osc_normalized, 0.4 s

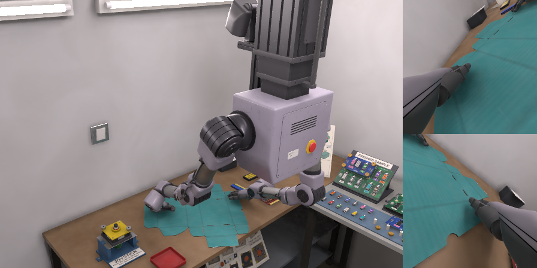R 401 -282 -19, 6 0 -100, 100 -4 6, 31, tips 55 104 75, 30 144 96, 5 156 99, -20 145 97, -44 120 89. L 559 102 -17, 5 -3 -100, -74 67 -6, 31, tips 56 -104 74, 30 -145 95, 5 -155 100, -20 -145 97, -44 -120 88. Base. Camera -744 946 1119, 71 -58 -40, -63 -78 2

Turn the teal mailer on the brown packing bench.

[-0.330, 0.058, -0.002, 0.006, 0.009, -0.093, 0.68, 0.000, 0.000, 0.000, 0.001, -0.006, 0.004, 0.000, -0.012, 0.011, 0.000, 0.000, 0.000, 0.000, 0.000, 0.000, 0.078, -0.167, 0.001, 0.001, 0.003, -0.085, 0.44, 0.000, 0.000, 0.000, 0.001, 0.004, 0.007, 0.000, 0.005, 0.008, 0.000, 0.000, 0.000, 0.000, 0.000, 0.000, 0.000, 0.000, 0.000]
